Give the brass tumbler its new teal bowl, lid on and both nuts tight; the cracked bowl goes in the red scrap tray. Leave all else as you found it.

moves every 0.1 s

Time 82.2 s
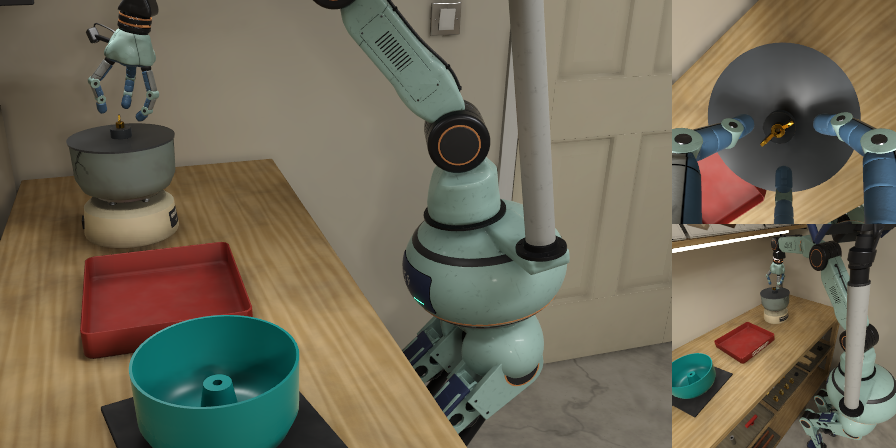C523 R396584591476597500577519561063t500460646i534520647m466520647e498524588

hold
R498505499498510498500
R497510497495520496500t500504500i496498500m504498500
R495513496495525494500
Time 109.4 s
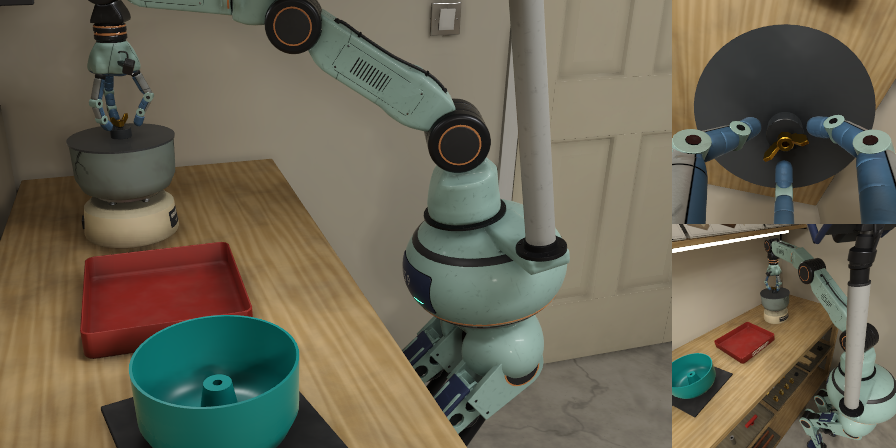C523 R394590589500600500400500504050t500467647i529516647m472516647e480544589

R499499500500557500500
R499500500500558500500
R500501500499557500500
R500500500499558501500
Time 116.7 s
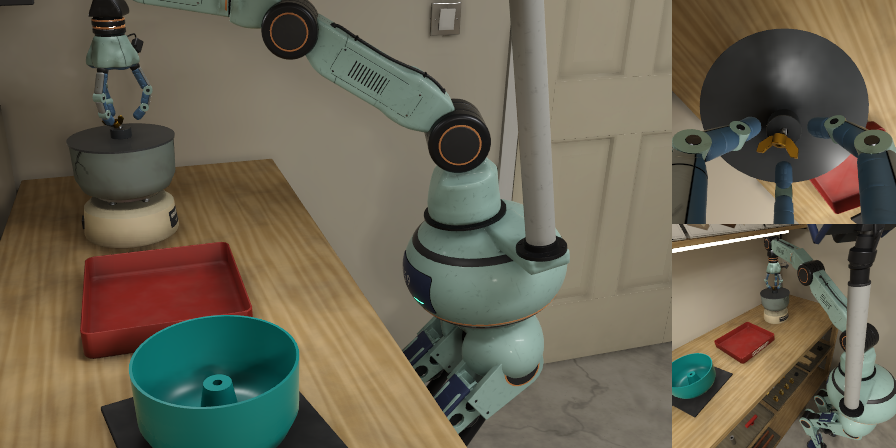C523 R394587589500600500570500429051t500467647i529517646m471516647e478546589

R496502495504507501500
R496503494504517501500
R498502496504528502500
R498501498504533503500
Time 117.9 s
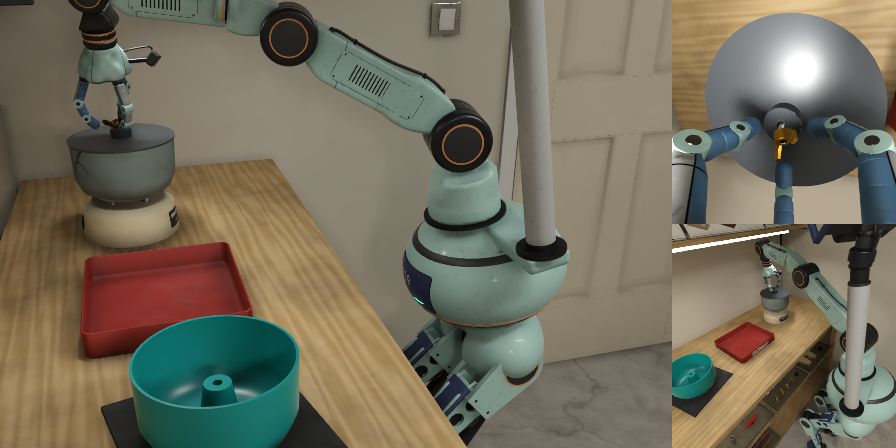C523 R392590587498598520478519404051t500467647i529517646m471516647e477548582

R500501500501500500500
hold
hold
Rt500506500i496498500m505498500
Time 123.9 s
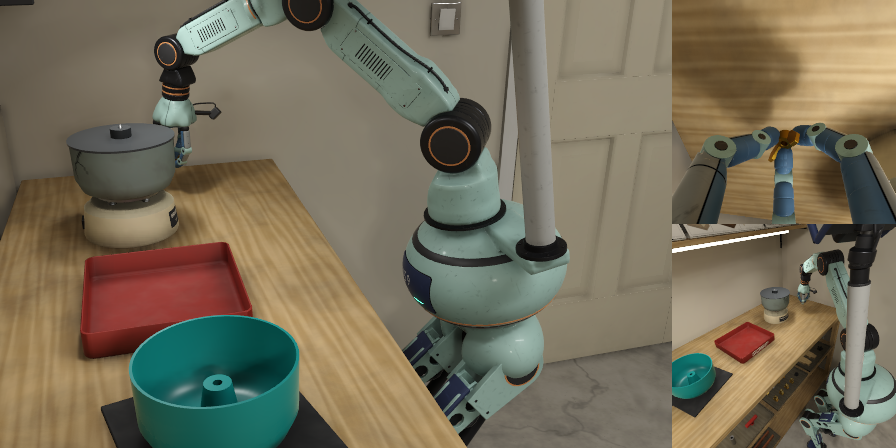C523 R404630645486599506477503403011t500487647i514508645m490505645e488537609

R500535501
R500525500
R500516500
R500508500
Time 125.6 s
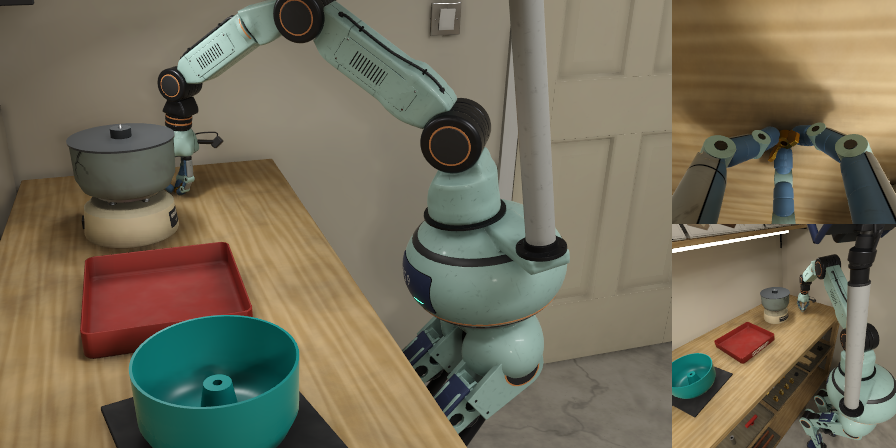C523 R404645645486599507477503403012t500487646i514508646m490505645e484542611

hold
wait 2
Rt500512494i496494497m504494497
R500500500t500503498i499498499m501498499
Rt500499500i501501500m499500500
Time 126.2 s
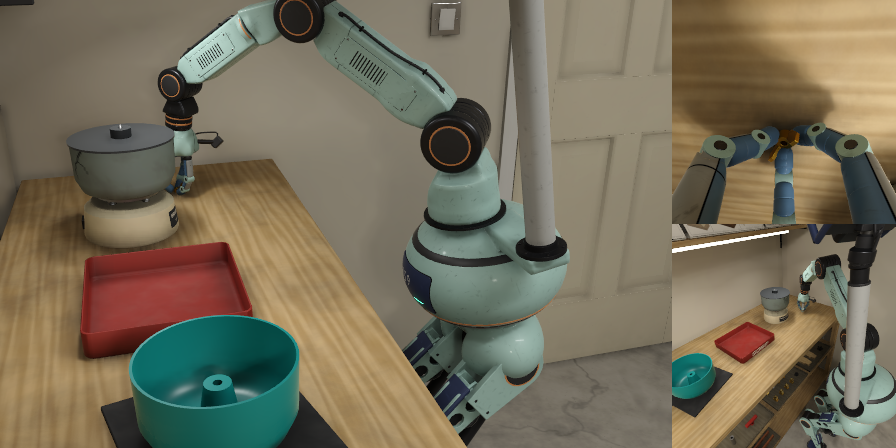C523 R404645645486599507477503403013t500486647i514509646m489506645e484542611

Rt500497500i503501500m497501500
Rt500494500i505503500m495503500
Rt500482499i517509501m483510501
Ri519511501
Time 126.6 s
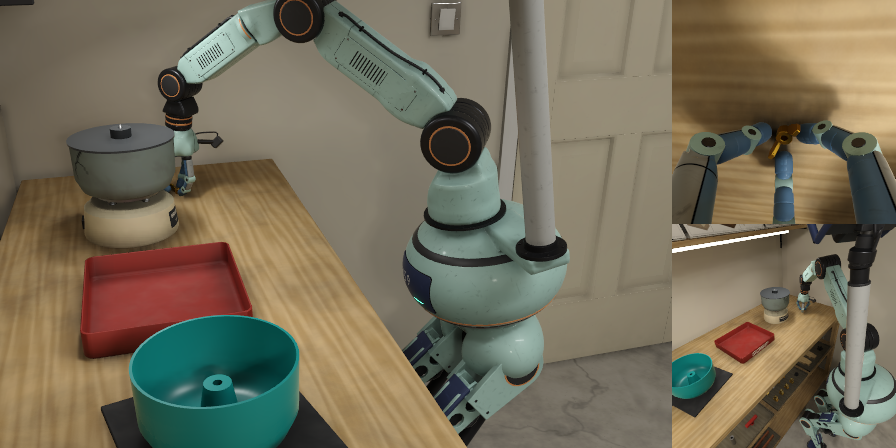C523 R404644645486599507477503403033t500474647i521512645m480511646e484542611

R500500500t500490500i520511501m489507501
Ri516509501
Ri513507501
hold
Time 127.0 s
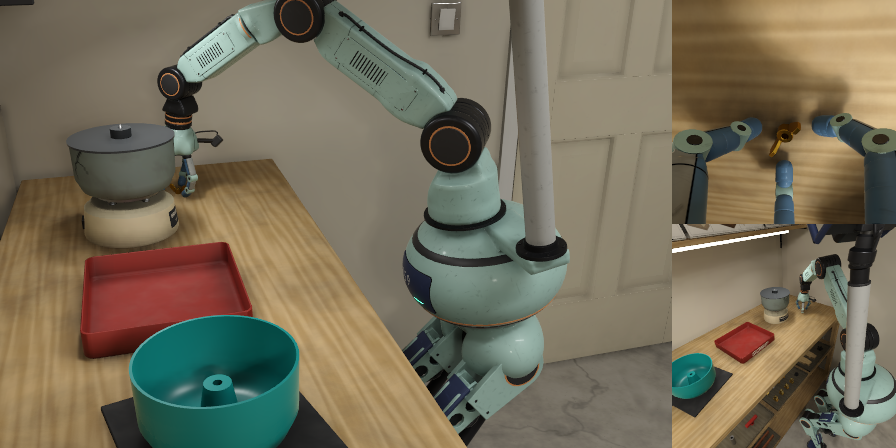C523 R404644645486599507477503403052t500468647i533519645m473516646e484542611

Ri508505502
Ri507504502
Ri506503503
R500500500i505503503
R500493500499502500500
R501483499499506501500t500497500i507504502m497502500
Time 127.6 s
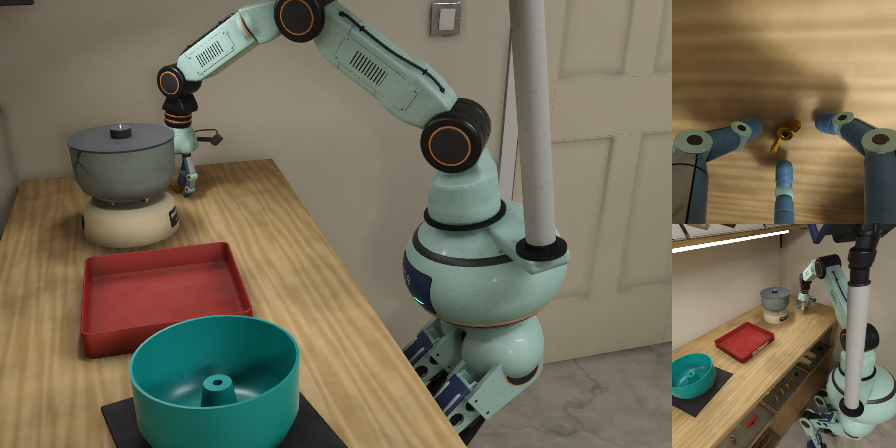C523 R404643645487599506477503403054t500468647i536521647m473516646e484541611

R500469499499510501500i498499500
R500459499497515501500i492496499
R499451497495521502500i491495499
R498445493494526502500m499500500
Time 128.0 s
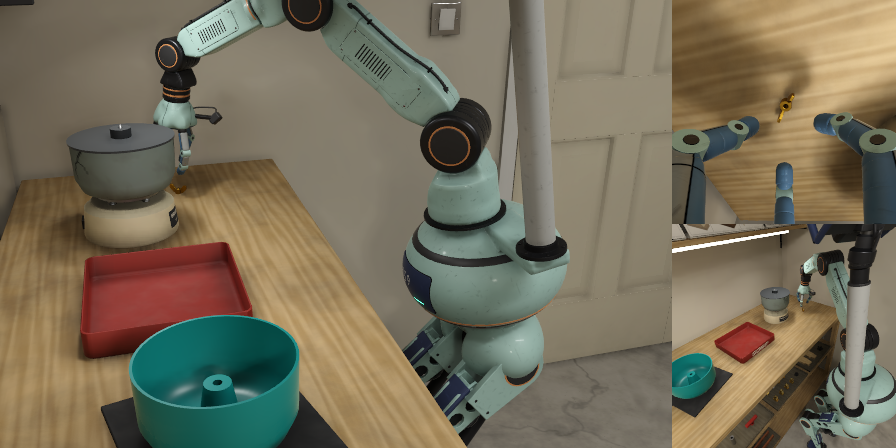C523 R404626644485599505455498411056t500465647i533519647m470518646e489535609

R498442487493530502500
R497446481492532503500
R495449474492533503500
R494454468492533501500
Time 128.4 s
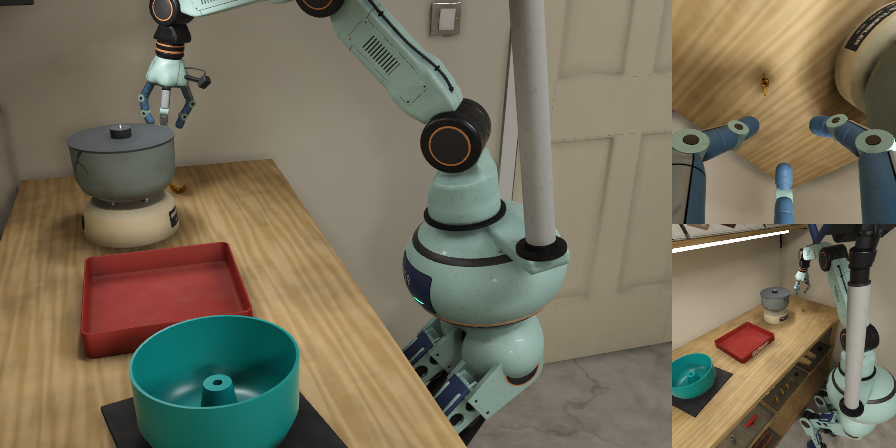C523 R403604638483599502423488437054t500465647i531518647m470518646e494529605

R492462462492532501500
R491471456493531501500
R490479450494529500500
R489485446494528500500
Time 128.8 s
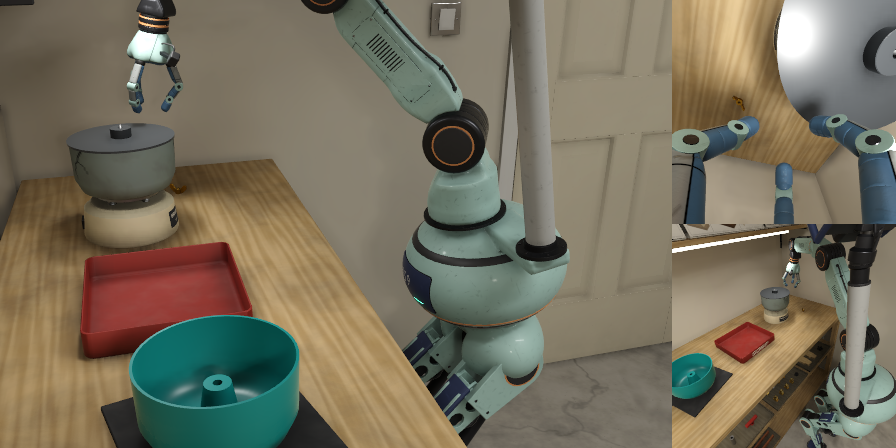C523 R399588617483599500403483486054t500465647i531518647m470517646e495527598

R489492448495524500500
R491496453496519500500
R492499460497513500500
R494499468498507500500
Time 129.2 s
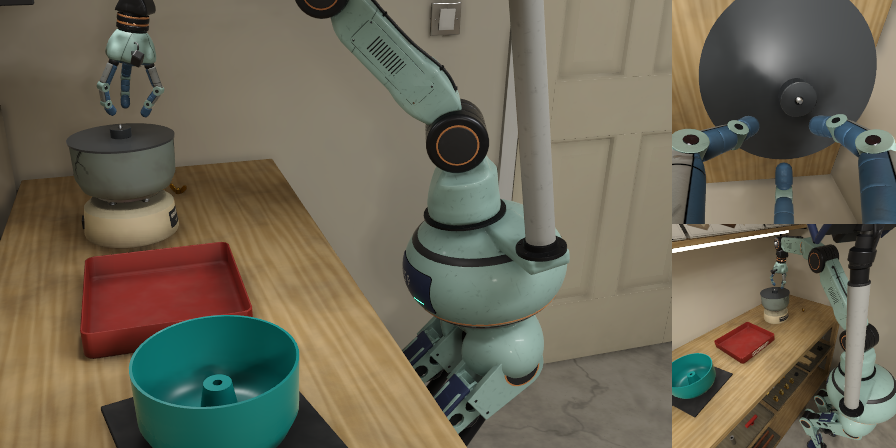C523 R395586597483599500403483516054t500465647i531518647m470517646e493529591

R496500477499503500500
R497501485
R498501493
hold
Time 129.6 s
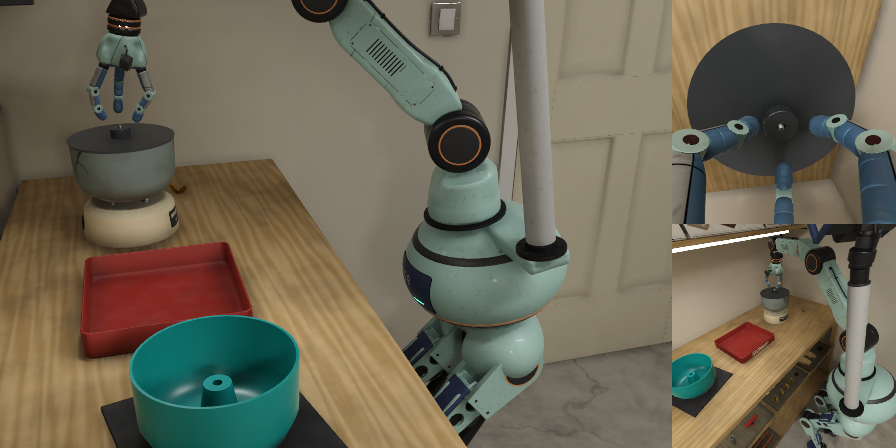C523 R394586590483599500403484518054t500465647i531518647m470517646e491530588

R500500500
hold
R500501500
R500507500500500497500
R499513500500500493500
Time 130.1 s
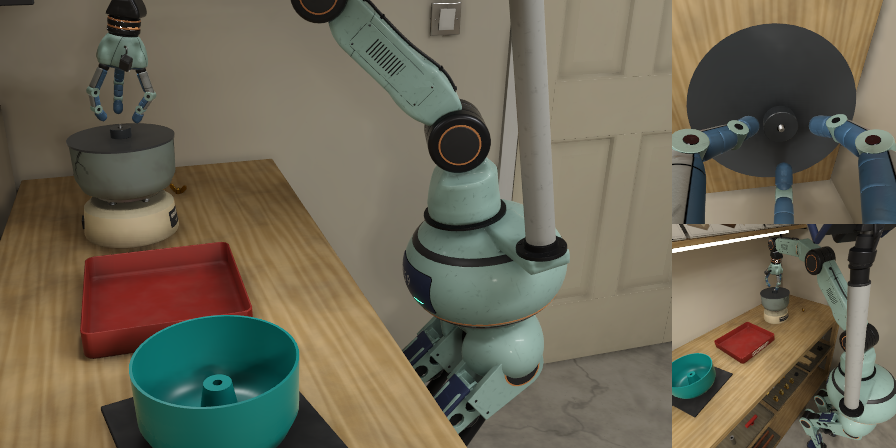C523 R394587590485599500403485518054t500465647i531518647m470517646e490531588

R498516500500500490500
R498516500500500489500t500505500i495497500m504498500
R499513500500500492500
R500509500500500496500t500506500i495497500m504498500
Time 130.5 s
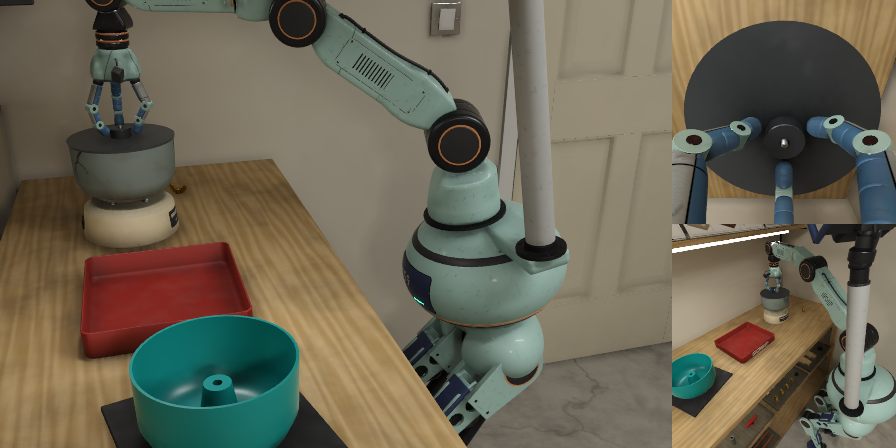C523 R394593590498600500402498518050t500467647i529517647m471517646e481541589

R501504500500500498500t500505500i495497500m504498500
Rt500505500i495497500m504498500
Rt500505500i495497500m504498500
Rt500505500i499500499m504498500
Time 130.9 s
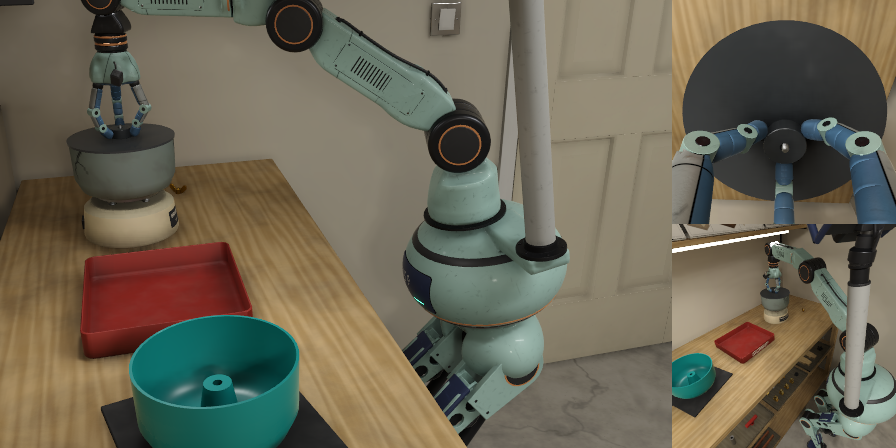C523 R394594589500600500402500518037t500474647i523513647m476514647e480543589

Rt500501500m501499500
Rt500510496i486492494m511493495
Rt500516492i477487489m519488490
Rt500517492i476486488m520488489
R500498500i478487489m520489490
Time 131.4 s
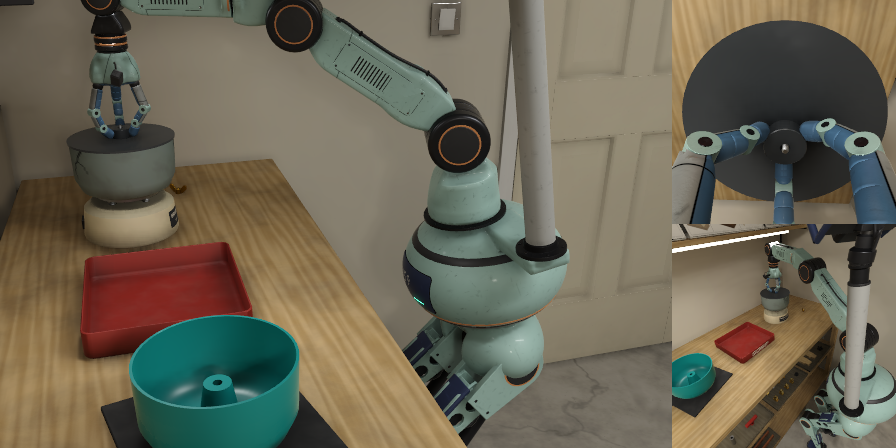C523 R394594589500600500402500518034t500477646i522513646m478513646e480543589

R500493500
R500487501499500500500
R500486502496500501500
R500487503492500501500
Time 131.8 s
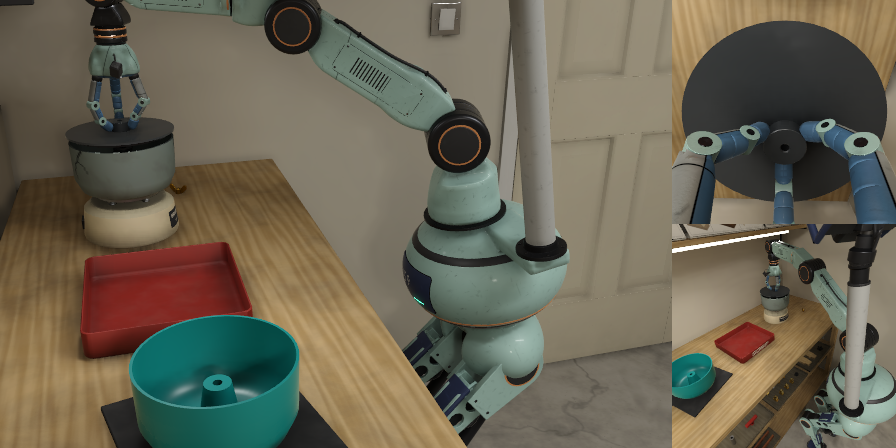C523 R394590589500600497402500518033t500477646i521513646m478513646e480544590

R501490504489500501500t500518491i476485487m523488488
R501493504488500502500t500521490i474484485m526487486
R501494505487500502500t500523488i471482482m528485483
R501495506488500502500t500522489
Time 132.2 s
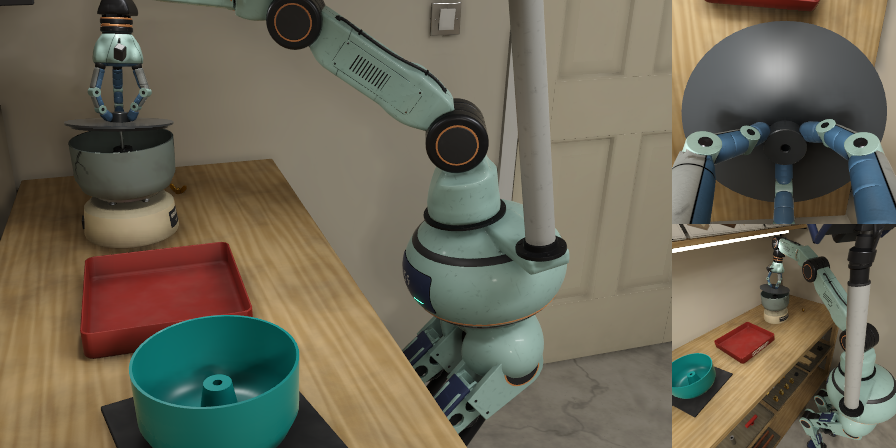C523 R394587591497598480402501518033t500477646i521513646m478513646e481542595

R502498510490500502500
R503499513492500502500
R506500514494501503500
R510501515496501505500
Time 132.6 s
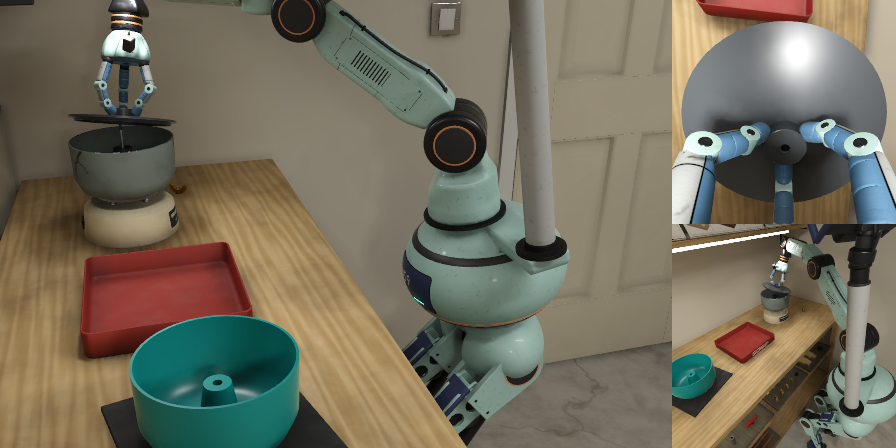C523 R395586595495595469402501518033t500477646i521513646m478513646e484539600

R518502516498501510500
R527503518500502513500
R539503516505503513500i473482483m529486484
R546503513509503510500
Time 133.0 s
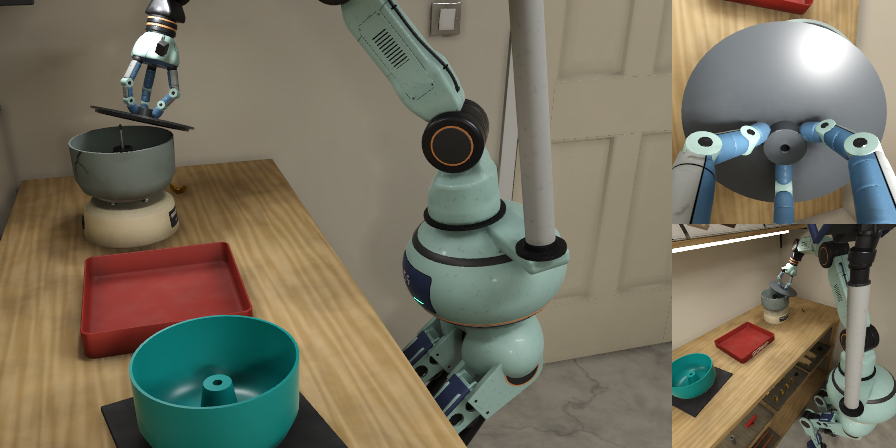C523 R403588602480592467403486521033t500477646i521513646m478512646e503521598

R549502508512502504500
R548502508513501498500
R545501512512500491500
R542501516511500487500
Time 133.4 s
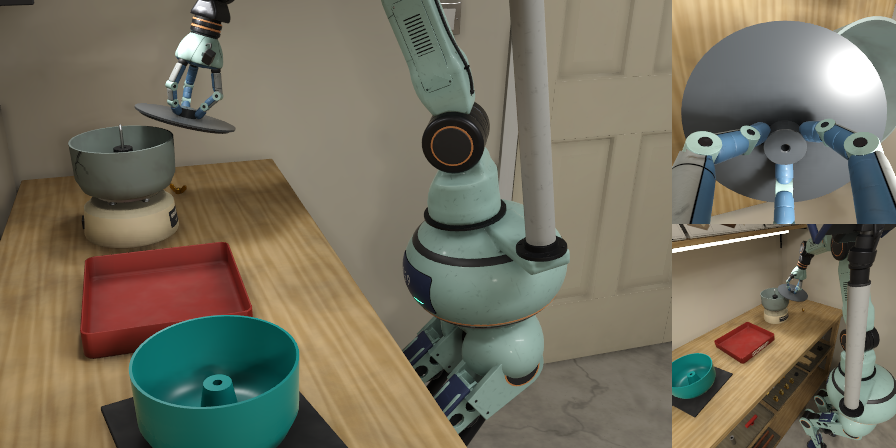C523 R424589607474595483405478520033t500477646i521513646m478513646e522510591

R536504517509501486500
R529510514507501486500
R522519512505500488500
R517529509504500491500
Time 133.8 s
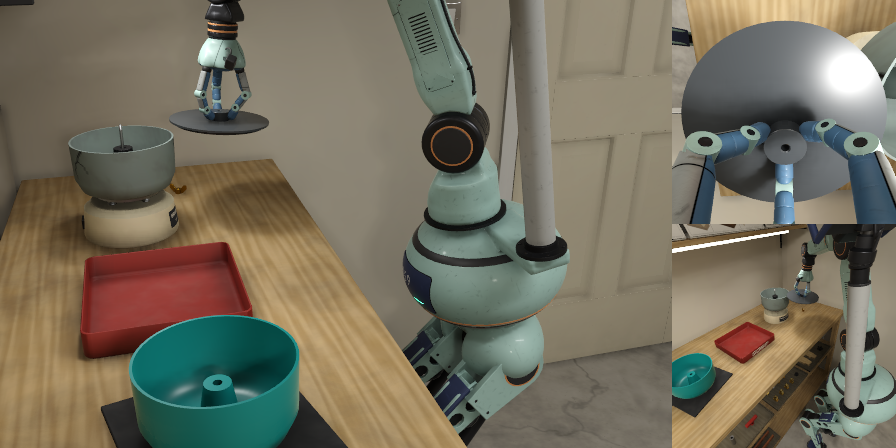C523 R439594614494600496402494518033t500477646i521512646m478513646e524509591

R511539506503500494500
R507547503502500496500
R503555502
R501558501
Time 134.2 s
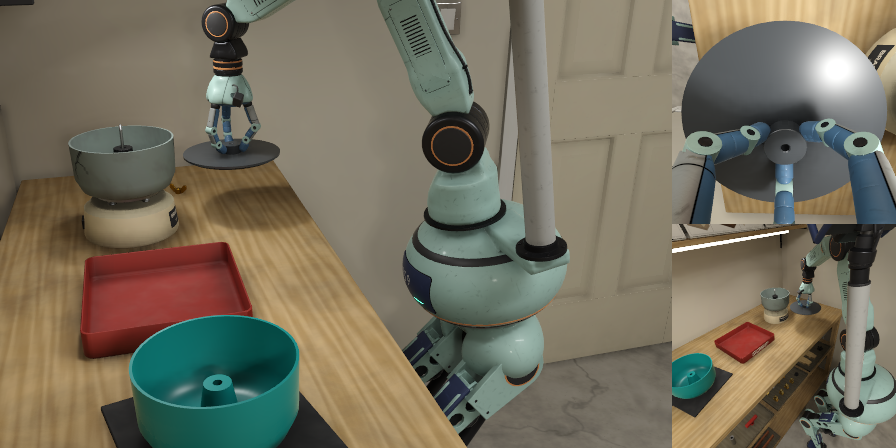C523 R443614616500600499402500518033t500477646i521512646m478513646e517512593

R501555500
R501548499501500500500
R501538500
R501529500
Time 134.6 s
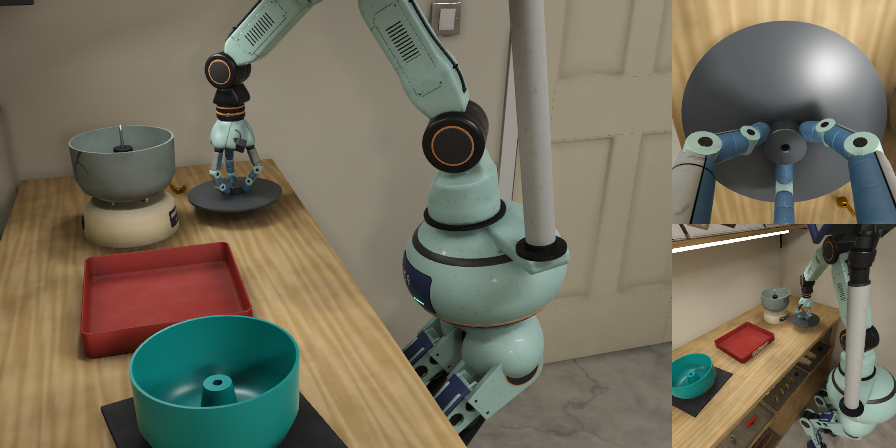C523 R443635616500600500402500518033t500477646i521512646m478513646e508517595

R500519500
R500513500
R500508500
R500506500t500516493i480487489m521490490
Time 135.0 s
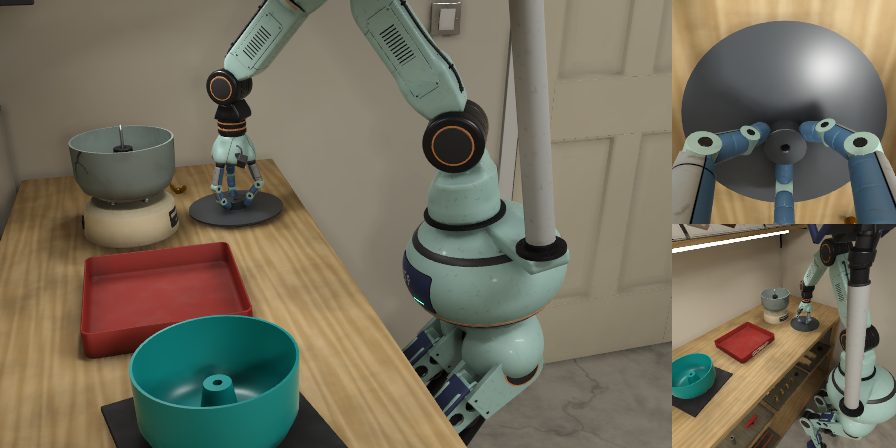C523 R444642616500600500402500518033t500477646i521512646m478513646e504520596

R500502500t500505498i494496498m506497498
Rt500499500i501501500m499501500
R500501500t500497500i503501500m497502500
Rt500494500i504502500m496503500
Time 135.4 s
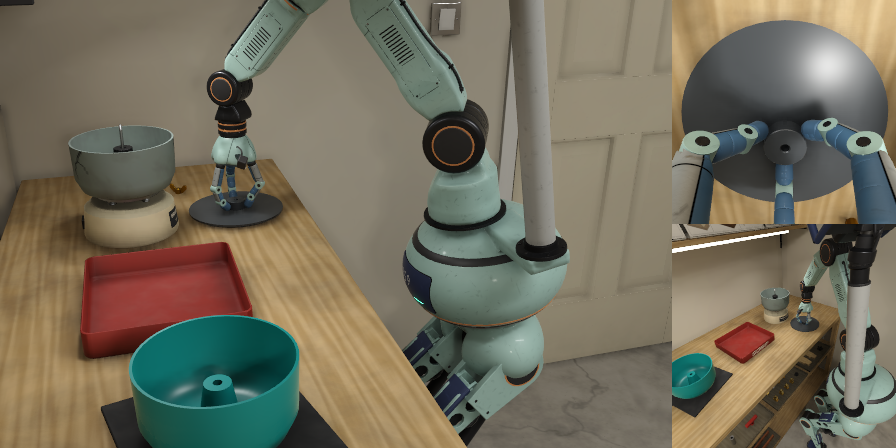C523 R444642616500600500402500518038t500474646i524514646m476514646e504520596

Rt500489500i508504500m492505500
Rt500491500m494503500
Rt500495500
R500499500i503502500
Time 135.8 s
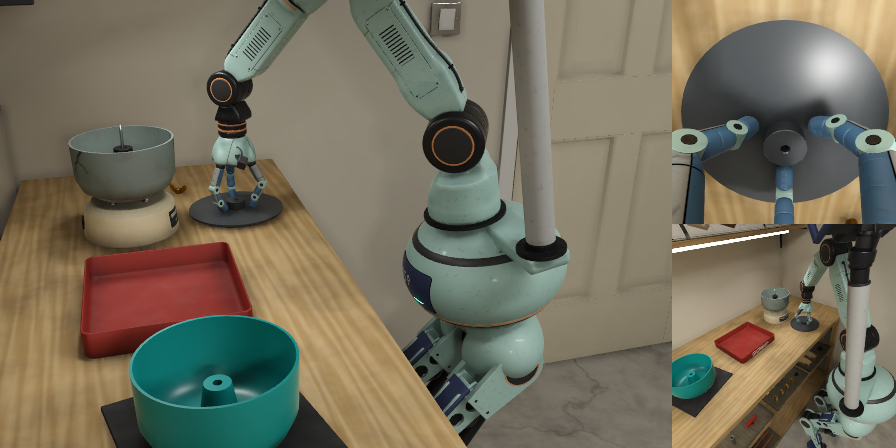C523 R444642616500600500402500518054t500465646i530517646m470518646e504520596

R500491500500504500500
R500480500500511500500t500504500i496498500m503498500
R499467499499521501500i496498500
R497457498499531503500i496498500
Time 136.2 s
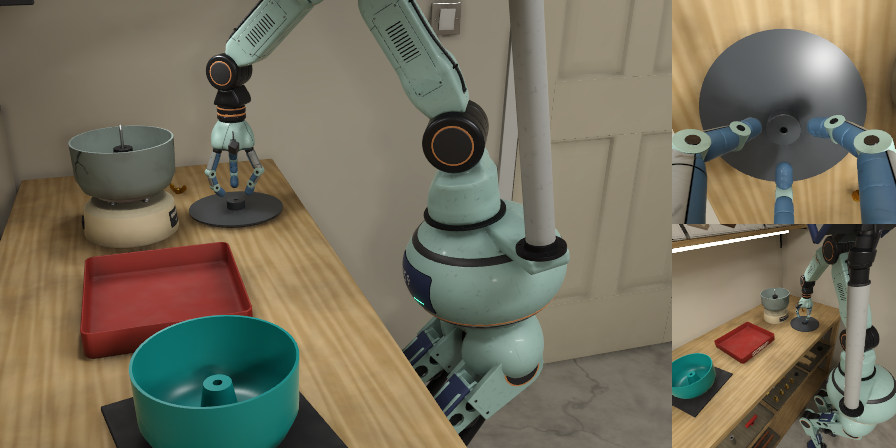C523 R443632616499600499408499540049t500468646i528516646m472516646e509517595

R493452496499540505500t500504499i495497498m505497499
R489450494497547507500t500501500i499499500m501499500
R486453493495550507500t500504499i494497498m505497499
R483456492494552506500t500498501i501501501m499501501
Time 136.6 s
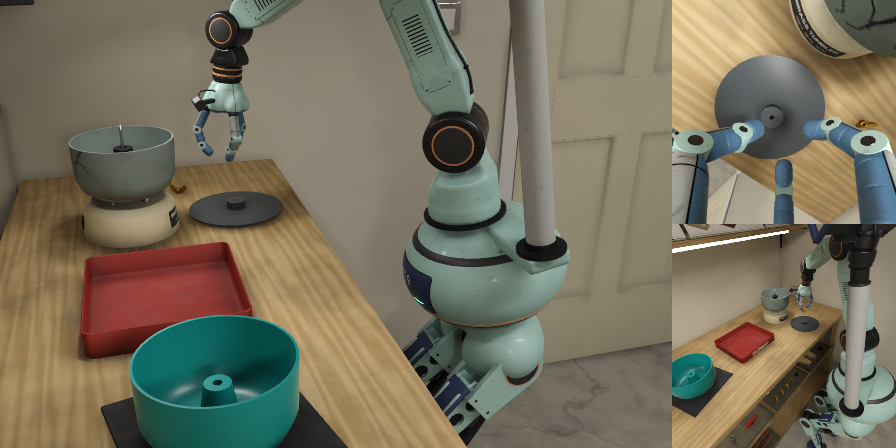C523 R438611613488599499456496590041t500471646i524514645m475514645e520511592

R480459489493553505500t500499501m499501501
R478460488493553504500t500498501
R474465486492552502500
R468469484491552502500
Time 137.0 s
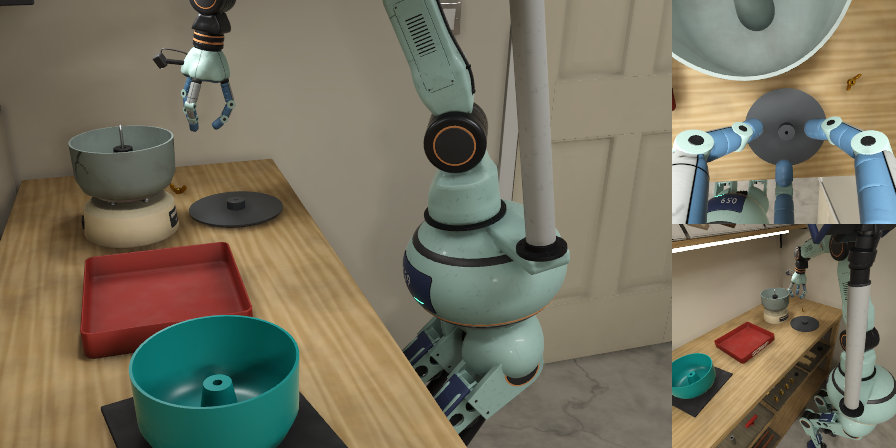C523 R429596609484599500524504597045t500469647i526515646m474515646e521511590

R462475481491552501500
R458481478491551501500
R454487475491548501500
R453492475492543501500
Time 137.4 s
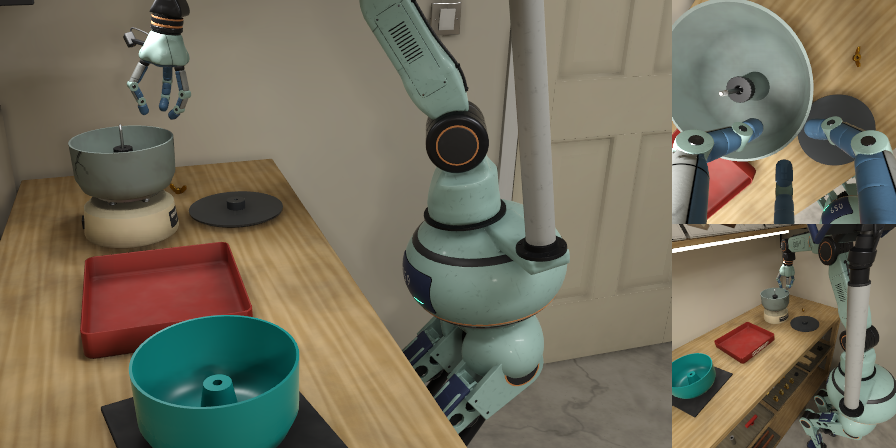C523 R409586598483599500587515546045t500469647i526516646m474515646e508517590

R458496477494533500500
R465499481496521500500
R475501487498510501500
R483501491
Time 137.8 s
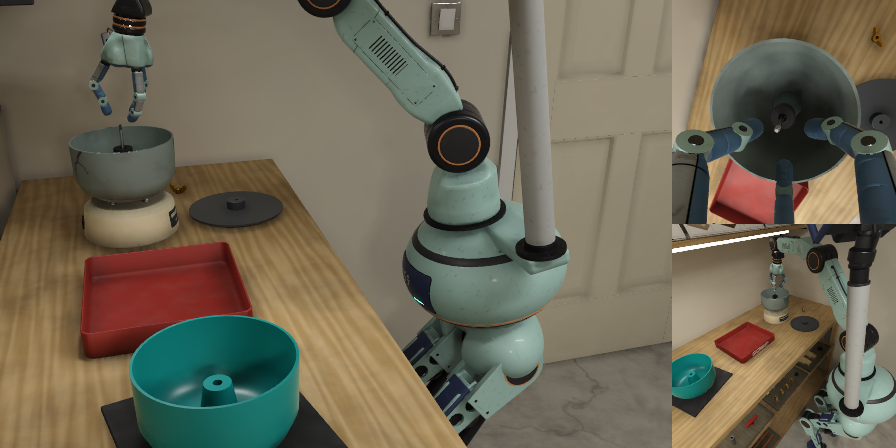C523 R395586590483599500597516520045t500469647i526516646m474515646e494528589

R491500496
hold
hold
R500500500
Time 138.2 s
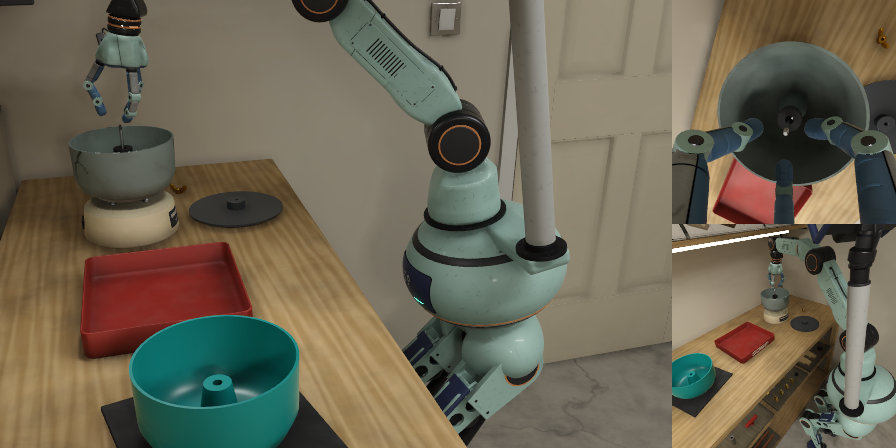C523 R394586590483599500596517520045t500469647i526516646m474515646e492530588

R500501500
R500505500499501498500
R500511500499502495500
R499517500500503492500
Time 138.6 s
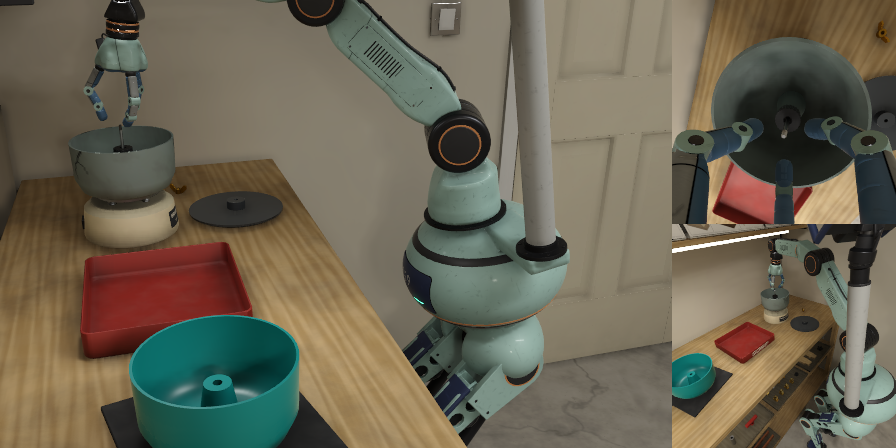C523 R394589590488599499598512518045t500469647i526516646m474515646e490532589

R498522499500504490500
R498524499500503491500
R499525500500502493500
R500522500500501496500
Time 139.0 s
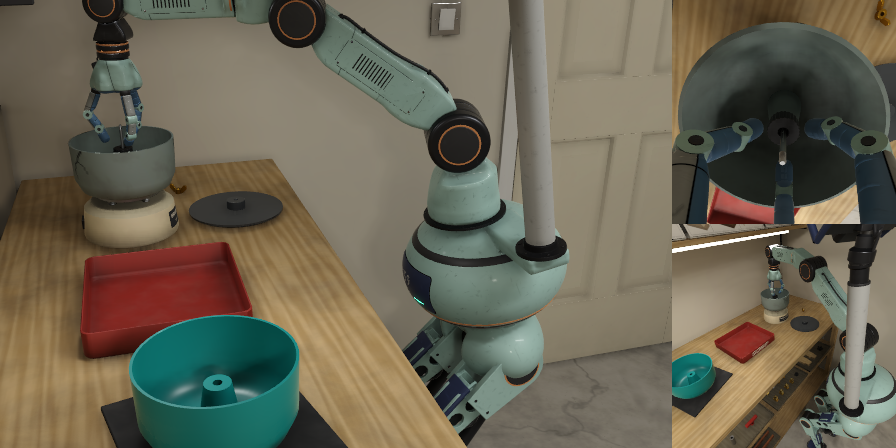C523 R394598589499600500599501514045t500469647i526516646m474515646e482541589

R500520500t500505500i497498500m504498500
R500514500i496498500
R501509500t500505500i496498500m504498500
Rt500505500i496497500m504497500
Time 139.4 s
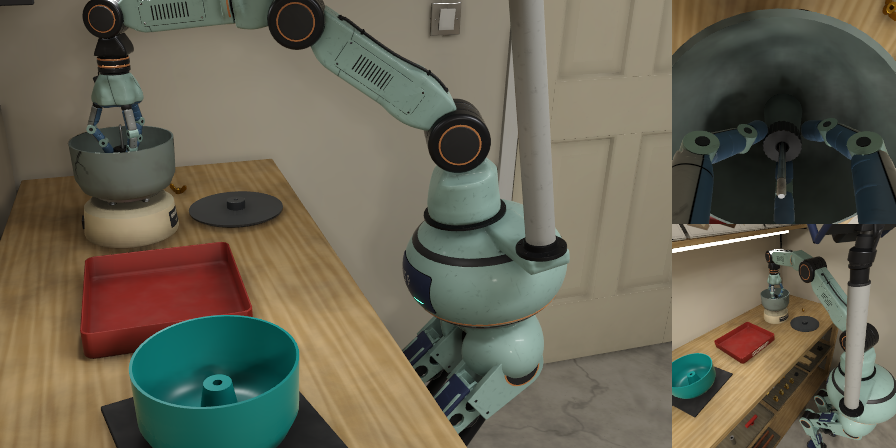C523 R394604589500600500599500514037t500474647i523514646m477514646e481542589

Rt500501500i496497500m504497500
R500500500i496497500m504497500
Ri496498500m500499500
Rt500504499i497498499m504498499
Rt500512495i489494494m513493494
R500500500500499500500t500516494i484491492m518490491
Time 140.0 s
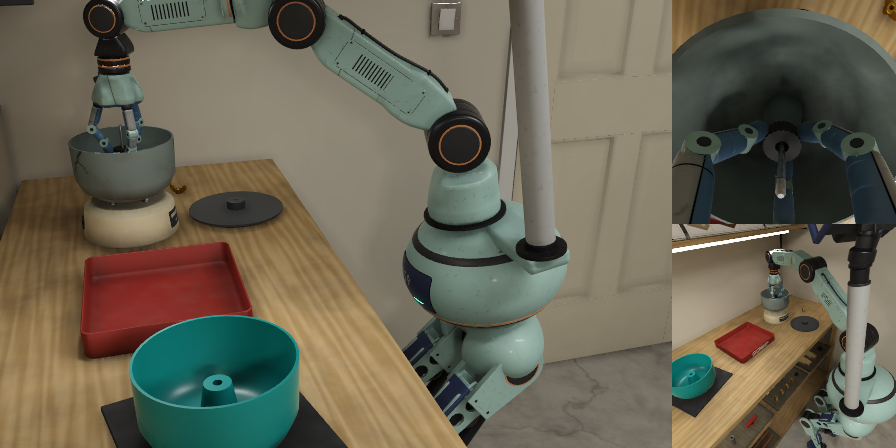C523 R394604589500600500599500514031t500475647i519511646m480511647e481542589

R500500500500493500500i485491492
R500500500500484500500t500514495m516491492
R500500500500468500500t500513495
R500500500500453500500
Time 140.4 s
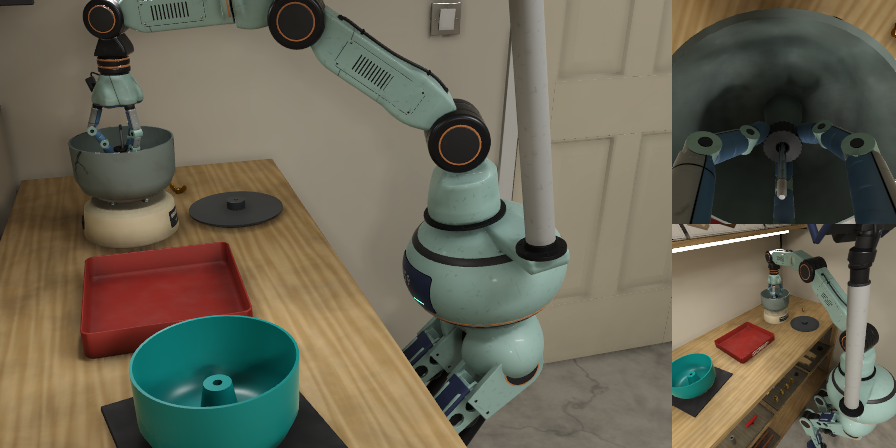C523 R394605589500600499592500539030t500476646i519511646m480511646e481542589

R500500500500446500500t500514494i484490492m517490491
R500500500500445500500t500516493i482489490m519489489
R500500500500445500500t500518492i480488488m521487488
R501499499500444500500i479487487m522487487
